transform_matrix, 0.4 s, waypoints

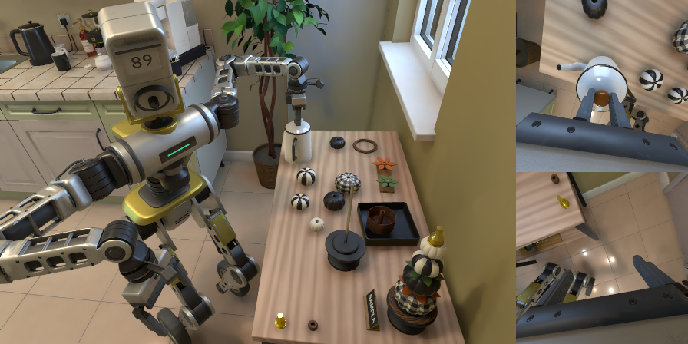R 395 -247 164, 26 15 -96, 49 -87 0, 108. L 111 512 174, 0 0 -100, 70 -72 0, 26. Base. Camera 840 -356 831, -59 52 -62, 70 71 -8
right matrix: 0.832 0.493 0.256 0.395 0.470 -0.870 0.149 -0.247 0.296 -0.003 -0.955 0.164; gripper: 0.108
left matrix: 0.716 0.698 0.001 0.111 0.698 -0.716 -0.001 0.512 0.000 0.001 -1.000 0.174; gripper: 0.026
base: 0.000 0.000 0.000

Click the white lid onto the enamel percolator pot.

left matrix: 0.715 0.699 0.001 0.111 0.699 -0.715 -0.001 0.512 0.000 0.001 -1.000 0.164; gripper: 0.000
